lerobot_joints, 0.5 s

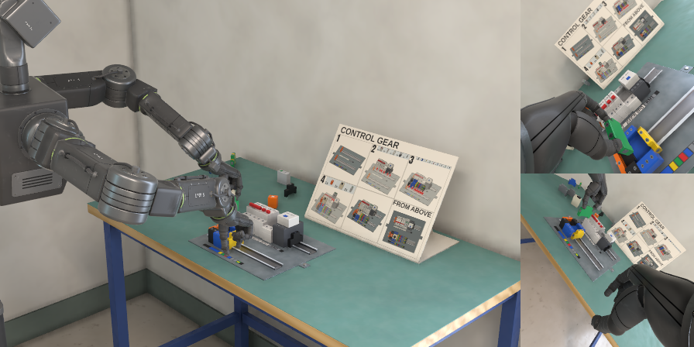R joints 62 89 -83 122 69 -36 15, 431 -330 149, 0 1 -100, 90 43 0, 21, tips 12 16 104, 12 62 105, 5 37 62, -9 34 56, -18 33 50. L joints 91 5 -114 80 55 -65 95, 584 -44 142, 0 0 -100, -100 -9 0, 16, tips 13 -20 104, 14 -59 105, 6 -38 53, -8 -35 48, -18 -35 43. Torso joints 828. Base. Camera -392 -1804 973, 49 80 -35, 85 -52 -1
{"right_j1.pos": 61.9, "right_j2.pos": 88.7, "right_j3.pos": -83.2, "right_j4.pos": 121.6, "right_j5.pos": 68.9, "right_j6.pos": -35.8, "right_j7.pos": 14.8, "right_grip.pos": 26, "right_thumb_x.pos": 12.3, "right_thumb_y.pos": 16.0, "right_thumb_z.pos": 104.2, "right_index_x.pos": 12.5, "right_index_y.pos": 62.4, "right_index_z.pos": 104.9, "right_middle_x.pos": 5.3, "right_middle_y.pos": 36.5, "right_middle_z.pos": 62.3, "right_ring_x.pos": -8.6, "right_ring_y.pos": 33.5, "right_ring_z.pos": 55.8, "right_little_x.pos": -17.7, "right_little_y.pos": 32.8, "right_little_z.pos": 50.0, "left_j1.pos": 91.2, "left_j2.pos": 5.1, "left_j3.pos": -113.6, "left_j4.pos": 79.7, "left_j5.pos": 55.2, "left_j6.pos": -65.1, "left_j7.pos": 95.3, "left_grip.pos": 20, "left_thumb_x.pos": 13.0, "left_thumb_y.pos": -20.0, "left_thumb_z.pos": 104.2, "left_index_x.pos": 13.5, "left_index_y.pos": -59.0, "left_index_z.pos": 105.2, "left_middle_x.pos": 5.8, "left_middle_y.pos": -37.7, "left_middle_z.pos": 53.3, "left_ring_x.pos": -8.4, "left_ring_y.pos": -34.7, "left_ring_z.pos": 48.2, "left_little_x.pos": -18.4, "left_little_y.pos": -34.8, "left_little_z.pos": 43.3, "t1.pos": 828.4, "forward.pos": 0.0, "left.pos": 0.0, "turn_left.pos": 0.0}

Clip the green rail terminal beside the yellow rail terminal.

{"right_j1.pos": 61.8, "right_j2.pos": 88.6, "right_j3.pos": -83.3, "right_j4.pos": 121.6, "right_j5.pos": 68.4, "right_j6.pos": -35.6, "right_j7.pos": 15.1, "right_grip.pos": 26, "right_thumb_x.pos": 12.4, "right_thumb_y.pos": 15.9, "right_thumb_z.pos": 104.2, "right_index_x.pos": 12.4, "right_index_y.pos": 62.2, "right_index_z.pos": 104.9, "right_middle_x.pos": 5.2, "right_middle_y.pos": 36.6, "right_middle_z.pos": 62.5, "right_ring_x.pos": -8.6, "right_ring_y.pos": 33.5, "right_ring_z.pos": 55.7, "right_little_x.pos": -17.4, "right_little_y.pos": 32.9, "right_little_z.pos": 50.1, "left_j1.pos": 73.6, "left_j2.pos": -6.1, "left_j3.pos": -104.7, "left_j4.pos": 57.7, "left_j5.pos": 42.5, "left_j6.pos": -67.1, "left_j7.pos": 92.6, "left_grip.pos": 1, "left_thumb_x.pos": 14.2, "left_thumb_y.pos": -36.1, "left_thumb_z.pos": 100.0, "left_index_x.pos": 14.9, "left_index_y.pos": -42.6, "left_index_z.pos": 100.6, "left_middle_x.pos": 5.8, "left_middle_y.pos": -37.6, "left_middle_z.pos": 52.4, "left_ring_x.pos": -8.5, "left_ring_y.pos": -35.3, "left_ring_z.pos": 47.6, "left_little_x.pos": -18.1, "left_little_y.pos": -34.9, "left_little_z.pos": 43.1, "t1.pos": 830.1, "forward.pos": -0.1, "left.pos": -0.1, "turn_left.pos": 0.0}
